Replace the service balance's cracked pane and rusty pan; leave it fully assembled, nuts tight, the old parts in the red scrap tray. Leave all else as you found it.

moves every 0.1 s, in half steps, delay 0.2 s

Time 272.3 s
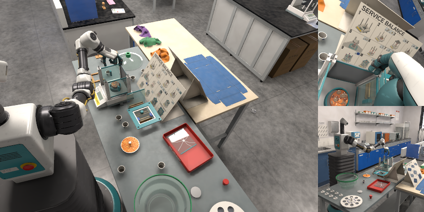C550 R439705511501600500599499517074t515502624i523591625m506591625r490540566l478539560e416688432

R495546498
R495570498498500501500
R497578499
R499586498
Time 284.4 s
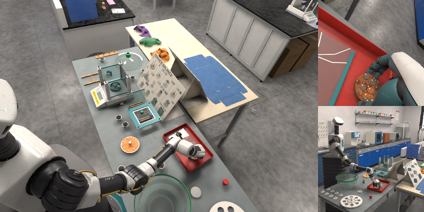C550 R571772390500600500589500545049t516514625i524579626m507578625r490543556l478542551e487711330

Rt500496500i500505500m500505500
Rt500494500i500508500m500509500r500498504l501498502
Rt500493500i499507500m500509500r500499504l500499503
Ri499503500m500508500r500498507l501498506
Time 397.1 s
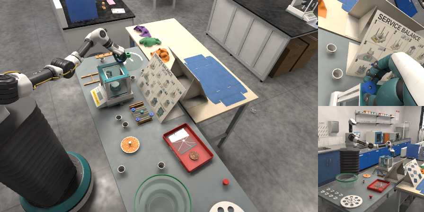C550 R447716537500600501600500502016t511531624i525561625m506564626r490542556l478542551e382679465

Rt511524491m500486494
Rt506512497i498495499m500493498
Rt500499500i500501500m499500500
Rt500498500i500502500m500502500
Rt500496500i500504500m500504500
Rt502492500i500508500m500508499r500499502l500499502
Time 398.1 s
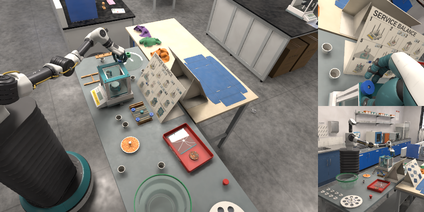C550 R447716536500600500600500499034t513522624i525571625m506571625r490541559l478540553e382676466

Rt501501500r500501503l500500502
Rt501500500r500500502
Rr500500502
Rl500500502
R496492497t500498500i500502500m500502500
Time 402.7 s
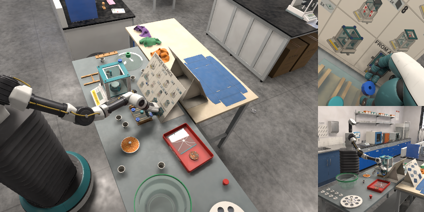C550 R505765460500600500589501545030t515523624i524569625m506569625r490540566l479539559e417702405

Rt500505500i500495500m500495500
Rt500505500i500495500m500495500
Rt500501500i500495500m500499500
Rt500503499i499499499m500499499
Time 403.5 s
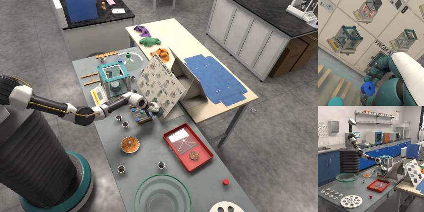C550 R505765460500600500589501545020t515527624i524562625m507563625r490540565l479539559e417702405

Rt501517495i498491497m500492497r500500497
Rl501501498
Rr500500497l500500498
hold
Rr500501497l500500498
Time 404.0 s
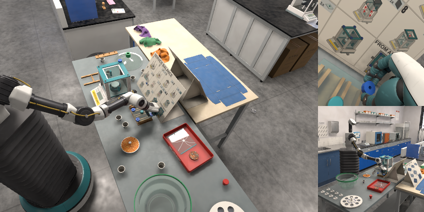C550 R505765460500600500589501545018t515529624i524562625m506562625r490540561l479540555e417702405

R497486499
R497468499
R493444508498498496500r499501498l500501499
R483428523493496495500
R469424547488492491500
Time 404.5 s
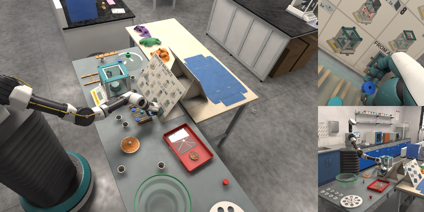C550 R505763460500600500589500545018t515529624i524562625m506562625r491541558l479540552e417702403

R457424567487490484500r500502499l500501499
R446426580489486483500
R444424581490486485500
R446420576492484490500
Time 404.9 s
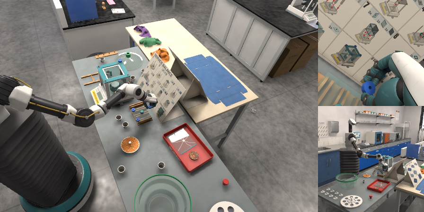C550 R501750467506600494587498549018t515529624i524562625m506562625r490542556l478541551e417703403

R449416569495484496500
R452408563496482502500
R454404557498478505500
R457400551502472508500
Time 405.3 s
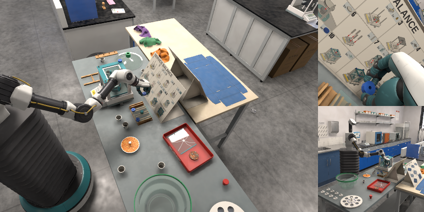C550 R491735482515598490581494558018t515529624i524562625m506562625r490543556l478542551e413704412

R460404543505466509500
R460412536508464510500
R458424532509462511500
R452444529509462511500
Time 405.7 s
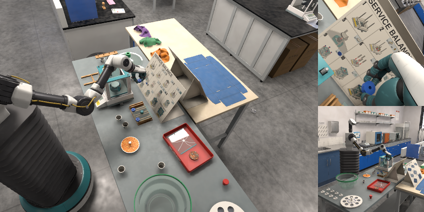C550 R482717493512599492570497572018t515529624i524562625m506562625r490543556l478542551e414699420

R443462529507462512500
R437482530504466511500
R439498529500472512500
R451506523499480510500t500516495
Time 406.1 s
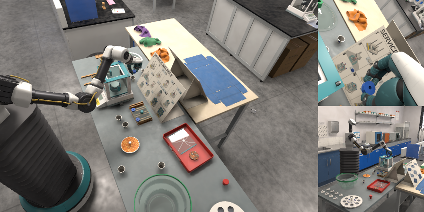C550 R473705499506600500549497587018t515529624i524562625m506562625r490543556l478542551e417695422

hold
R491498500
hold
hold
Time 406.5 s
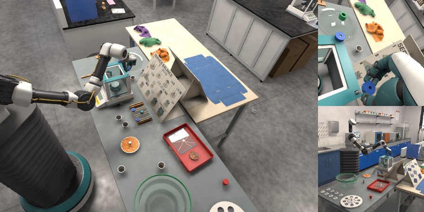C550 R464706504500600500536500593018t514529624i524562625m506562625r490543556l478542551e415696424

hold
hold
R497508499
R496518497
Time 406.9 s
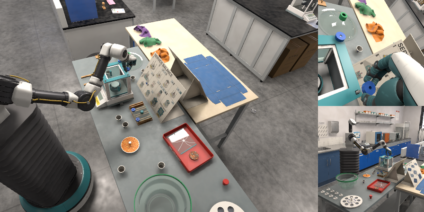C550 R464706503500600500536500593018t514529624i524562625m506562625r490543556l478542551e415696424

R496524497
R495522498
R496522500501500497500
R497518499
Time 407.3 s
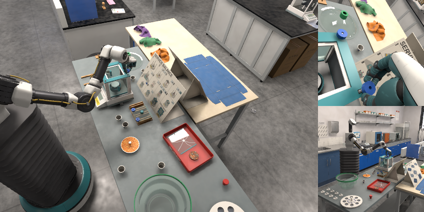C550 R464710503500600500536500593018t514529624i524562625m506562625r490543556l478542551e415697423

R497516499
R496516497
hold
hold
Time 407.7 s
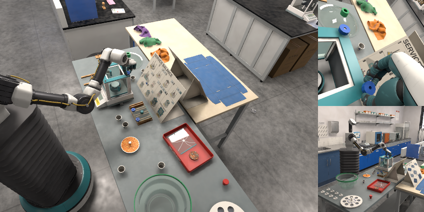C550 R464714503501600500536500593018t514529624i524562625m506562625r490543556l478542551e414699422

hold
R497500499t501512497i499493498m500493498
Rt500504499i500498499m500498499
Rt500499500i500501500m500501500
Rt500497500i500503500m500503500
Rt500495500i500505500m500505500
Rt500493500i499509500m500509500r500498504l500498504
Rt501496500i499507500m500507500r500499503l500499503
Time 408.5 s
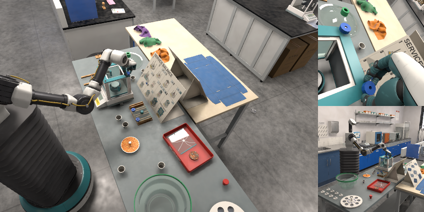C550 R464715503501600500536500593022t514527624i524564625m506564625r490543556l478542551e413700421

Rt501499500m500503500r500498506l501498506
R500494496l500500503
R519494489r500500504l500500503
R537494484i500499500r500500502l500500502
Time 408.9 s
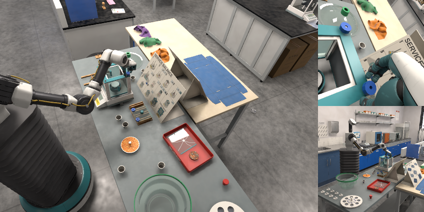C550 R464716503501600500536500593035t515522624i523572625m506572625r490542560l478540555e413700421

R537494496r500500502
R514496513r500500502
R461498533r500500502l501500501
R421496535r500499501
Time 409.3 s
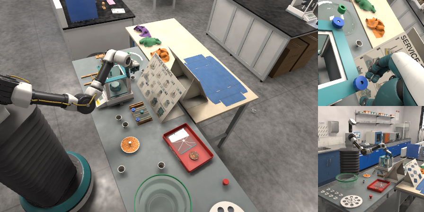C550 R470715502501600500536500593034t515522624i523571625m506572625r490541564l478540558e416697421

R422496507r500499501
R454496475t505505500l500499501
R521496452
R571496454t500501500
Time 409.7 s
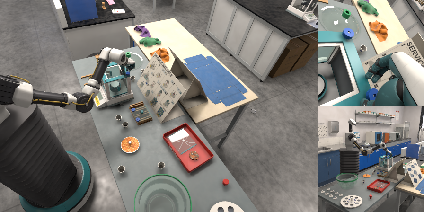C550 R460715507501600500536500593036t514520624i523571625m506572625r490540566l479540559e410701425

R575498486
R539498522
R473496547
R424494544
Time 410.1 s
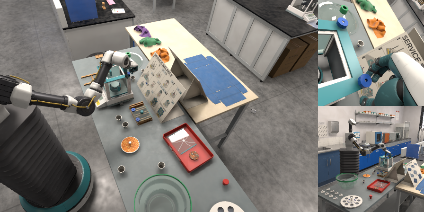C550 R468716500501600500536500593034t515523624i524572625m506572625r490540566l479539560e416698418

R421496510
R451496474t506504500
R521496452t502502500
R572496453
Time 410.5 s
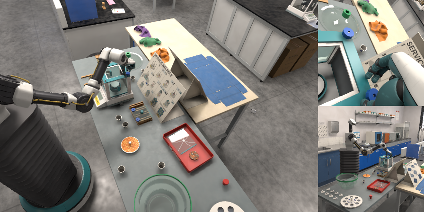C550 R460716507501600500536500593036t513521624i523571625m506572625r490540566l479539560e410701425

R576498488
R540498523
R472496548
R423494543
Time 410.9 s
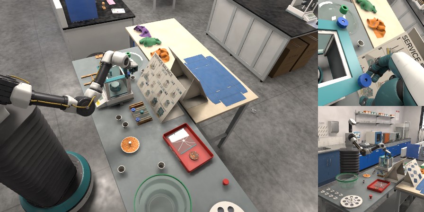C550 R468716500501600500536500593035t515522624i524572625m506572625r490540566l479539560e416698418

R422496507
R454496475
R521498452
R571498454
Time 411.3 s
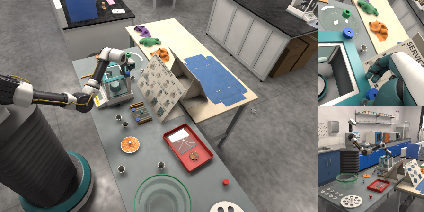C550 R460716507501600500536500593036t514521625i523571625m506572625r490540566l479539560e410701424

R577498487m500499500
R542498522
R473496547
R422494545
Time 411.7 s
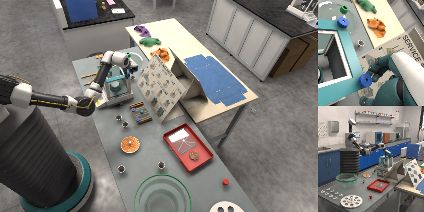C550 R468716500501600500536500593035t515522624i524573625m506572625r490540566l479539560e416698418

R421494510
R452494476
R520498450
R571498454
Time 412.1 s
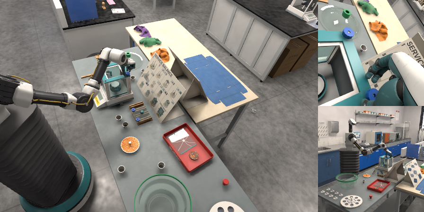C550 R460716507501600500536500593036t514521625i523571625m506572625r490540566l479539560e410701425

R576498488
R542498522
R473496547
R422494545
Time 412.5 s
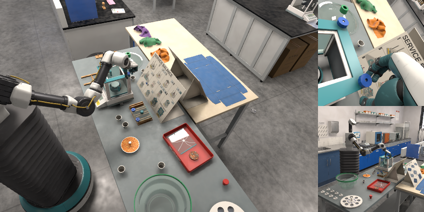C550 R468716500501600500536500593035t515522624i524573625m506572626r490540566l479539560e416698418

R421494510
R454496475
R520498453
R571498454
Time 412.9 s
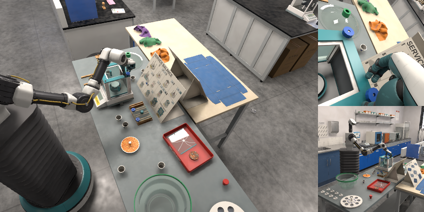C550 R460716507501600500536500593038t512519625i523571625m506572625r490540566l479539560e410701424

R576498488
R542498522
R473496547
R423494543
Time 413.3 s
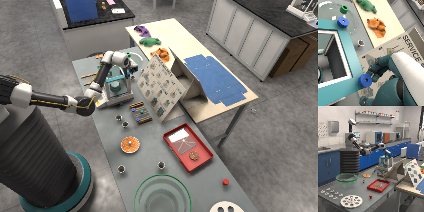C550 R468716500501600500536500593035t515522624i524572625m506572626r490540566l479539560e416698418

R420494508
R454494475
R516498455t505506500i501498500m500499500
R569498455t501501500i500499500
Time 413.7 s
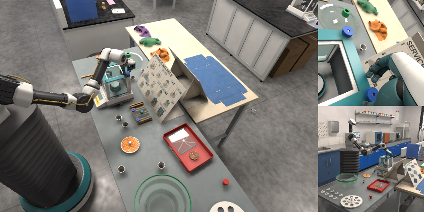C550 R461716506501600500536499593040t511518625i523575626m506572625r490540566l479539560e410701424

R575498486m500499500
R542498522i500498500m500497499
R475496546
R424496544
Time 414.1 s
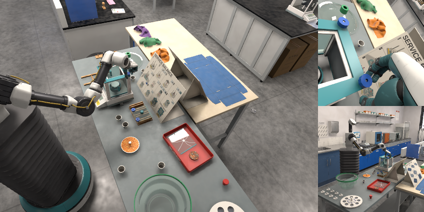C550 R468716500501600500536500593034t515523625i524572626m506572626r490540566l479539560e416698418

R420494508
R451494474m500501500
R512498455t509508500i501493499
R564498455i500495499
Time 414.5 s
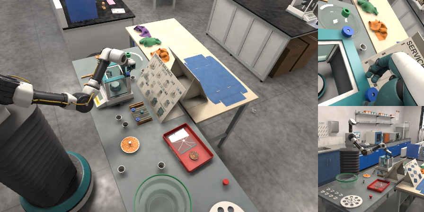C550 R461716506502600500537500593044t508516625i523578626m507571625r490540566l479539560e411701424

R576498488i500499500
R544498521t499500500m499496500
R477498545t498499500m500499500
R425496542
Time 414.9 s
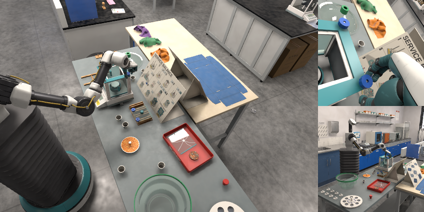C550 R468716500501600500536500593034t517523625i524572626m507572625r490540566l479539560e416698418

R422494509
R454494475t505504500
R510498456t509508500i501493499
R553496455t508506499
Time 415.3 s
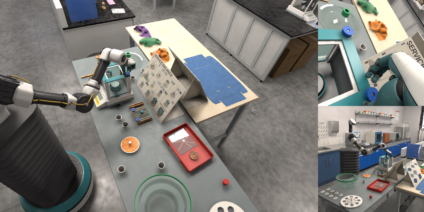C550 R461716506502600500537500593043t508516625i523577626m507571625r490540566l479539560e410701424

R551496476t503503500i501481498
R519496505t499500500i500488498
R487498521t498498500i500493498
R474498519
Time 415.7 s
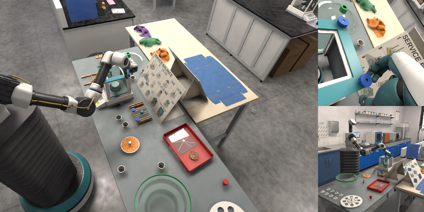C550 R467716500501600500536499593033t517524624i524573626m507572625r490540566l479539560e416699417

R478496510t499499500
Ri500503501
R496496497i500505501
hold
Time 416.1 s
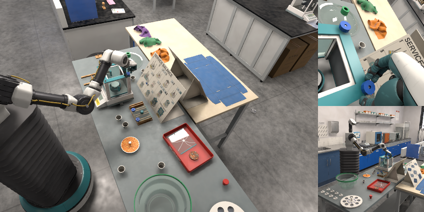C550 R464716503501600500536500593032t516522624i524566624m507572625r490540566l479539560e413700421

Ri500503501
R509496495
R527494487499500503500i500502501
R537496489
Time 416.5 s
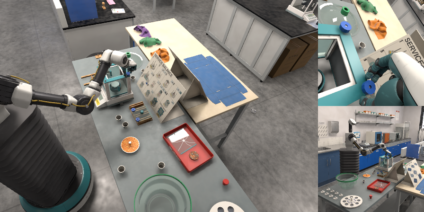C550 R464716503501600500536500593034t515522624i524570625m507572625r490540566l479539560e413700421

R530494504
R488496523
R436494538i500499500
R416496521
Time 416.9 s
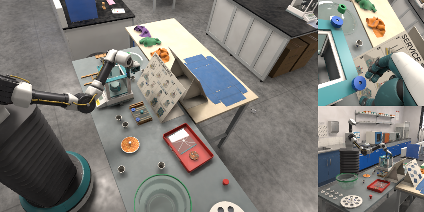C550 R470716502499600500536501593035t515522624i524572626m507572625r490540566l479539560e416696422

R432494489
R487496459t503504500
R553498450t501501500
R578498471
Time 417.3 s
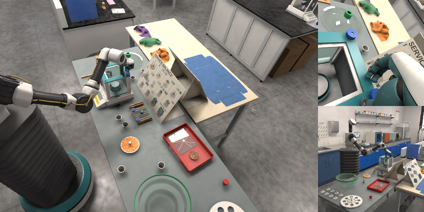C550 R458716506500600500536500593035t514521624i524571626m507572625r490540566l479539560e410702423

R566498504m499496499
R508496535i499497499
R443494550
R415494529
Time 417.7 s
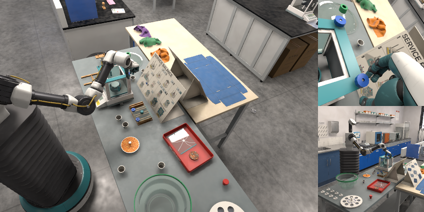C550 R469716501499600500536501593034t515522625i524572626m507572625r490540566l479539560e416697420

R431494490i500501500
R488496458
R553498448
R579498470
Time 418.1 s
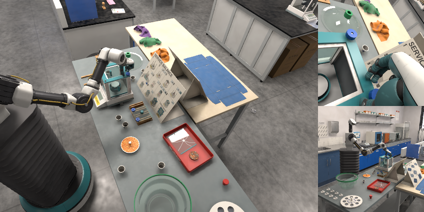C550 R458716506500600500536500593035t515521625i524571625m506571625r490540566l479539560e410702423

R565498505
R507496537i499497500
R440494549
R417494528
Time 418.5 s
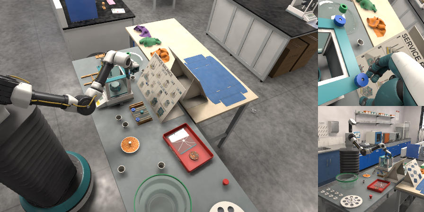C550 R470716501499600500536501593035t515522625i524572625m506571625r490540566l479539560e416697420

R431494490
R489496460
R552498449
R579498470
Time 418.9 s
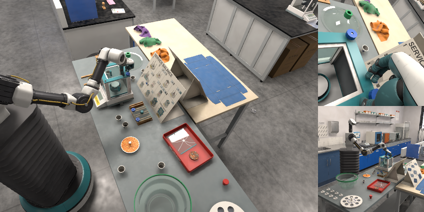C550 R458716506500600500536500593035t515521625i523572626m506571625r490540566l479539560e410701423

R565498505
R507496537
R441494551
R415494529
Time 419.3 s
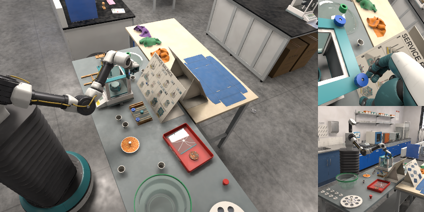C550 R470716501499600500536501593035t515522625i524572626m506571625r490540566l479539560e416697420

R431494490
R488496458t503504500
R553498448t500501500
R573498467
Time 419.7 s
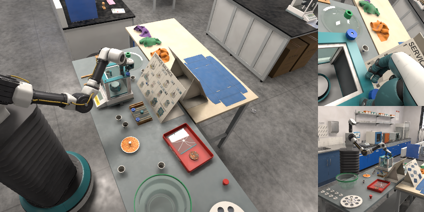C550 R458716506500600500536500593035t515521625i523572626m506571625r490540566l479539560e410702423

R545500495
R502498515i499496499
R471494523
R469492515
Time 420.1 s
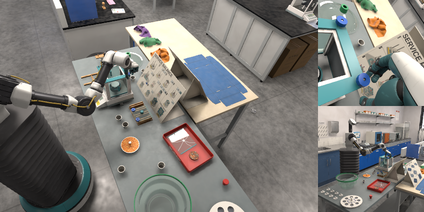C550 R468716500499600500536501593034t515522625i524572626m507571625r490540566l479539560e416698418

hold
hold
hold
hold
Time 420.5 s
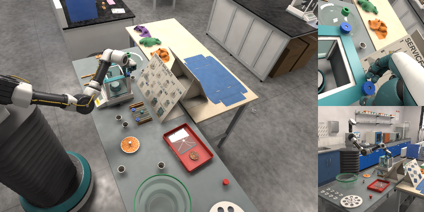C550 R464716503500600500536500593034t515522625i524571625m506571625r490540566l479539560e413699421

hold
R495494498
R494494497502492499500
R495496496502458499500
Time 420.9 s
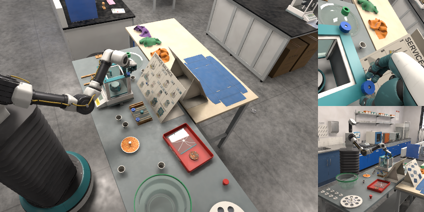C550 R464716503499600500536501593034t515522625i524571625m506571625r490540566l479539560e413699421

R498496496501422497500
R499494498502430499500
hold
R496496500500490500500
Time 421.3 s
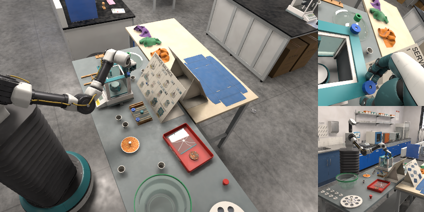C550 R464716503500600500512500599034t515522625i524571625m506571625r490540566l479539560e416696421

Rt500504500i500497500m500497500
R496494497500500500500t500505500i500496500m500495500
Rt500505500i500496500
Rt500505500i500496500m500495500
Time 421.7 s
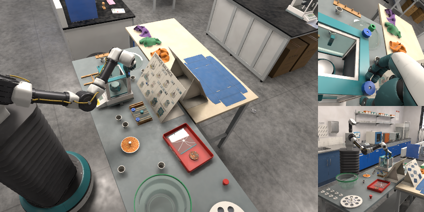C550 R464716503500600500495500600032t515523625i524570625m506570625r490540566l479539560e418694422

R497498499t500505500i500496500m500495500
Rt500505500i500496500m499500500
Rt500503499i500499500m500498499
Rt501513496i499496499m500494498r500500498l500501498
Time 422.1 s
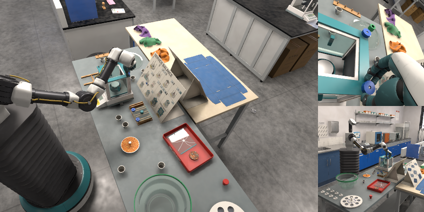C550 R464716503500600500496500600022t515528625i524565625m507565626r490540566l479539560e418693422

Rt502519493i499492497m500490496r500500497l501500497
Rt502518494r500500497l501501497
R496496500500502500500i499492498r500500497l501501497
R497496499500530500500t502518495r500500497
R497496499500566500500r500500497l500500498
